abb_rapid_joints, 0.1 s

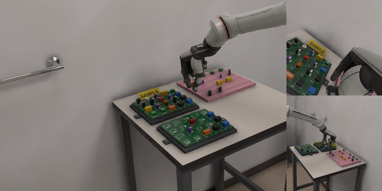R joints -6 27 83 -11 36 -5, 793 95 76, 3 1 -100, 100 6 4, 4, tips 22 48 176, 23 85 178, 9 62 104, -14 58 92, -31 56 83. Torso joints 348. Base. Camera -234 803 654, 81 -39 -44, -46 -88 -8
MoveAbsJ [-6.0,26.9,83.0,-11.3,35.9,-4.8], vmax, fine, tool0;
g_MoveTo 4.5;
Set_thumb [21.7,48.0,176.1];
Set_index [22.6,85.2,178.3];
Set_middle [8.8,62.3,104.4];
Set_ring [-14.0,58.0,92.4];
Set_little [-30.9,56.2,82.7];
Set_torso [347.8];
Set_base [0.0,0.0,0.0];

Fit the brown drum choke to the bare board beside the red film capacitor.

MoveAbsJ [-2.5,34.5,71.5,-9.7,39.7,-9.8], vmax, fine, tool0;
g_MoveTo 4.2;
Set_thumb [21.8,48.8,176.4];
Set_index [22.6,84.4,178.3];
Set_middle [8.8,62.0,105.1];
Set_ring [-14.0,56.9,94.0];
Set_little [-29.9,56.2,84.4];
Set_base [-0.1,-0.1,0.0];
